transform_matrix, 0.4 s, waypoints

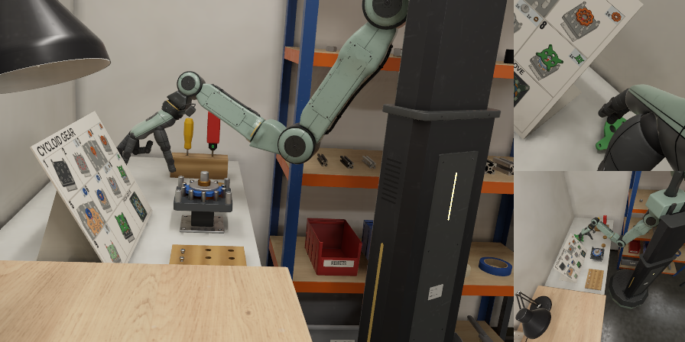R 488 447 99, -2 -1 -100, 33 94 -1, 115, tips 20 -13 147, 31 126 149, 8 125 150, -14 48 80. Base. Camera -864 949 487, 81 -52 -26, -52 -85 7
matrix: -0.943 0.332 -0.016 0.488 0.333 0.943 -0.009 0.447 0.012 -0.014 -1.000 0.099; gripper: 0.115; thumb: 0.020 -0.013 0.147; index: 0.031 0.126 0.149; middle: 0.008 0.125 0.150; ring: -0.014 0.048 0.080
base: 0.000 0.000 0.000

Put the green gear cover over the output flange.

matrix: -0.961 0.275 -0.003 0.610 0.275 0.961 -0.001 0.526 0.003 -0.002 -1.000 0.066
